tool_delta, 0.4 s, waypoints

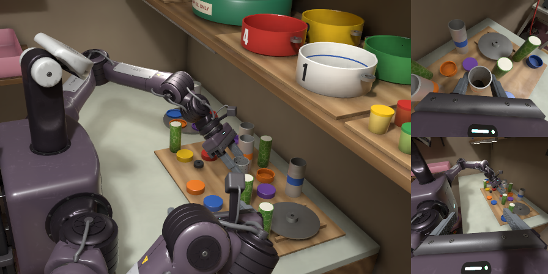R 30 500 620, -21 36 91, 98 0 22, 110. L 137 729 1109, 65 70 -29, -41 0 -91, 47. Base. Camera 827, 3 50 87, 100 -5 0

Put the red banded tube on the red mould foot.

R500500500 L511499487500500500488 B500500500
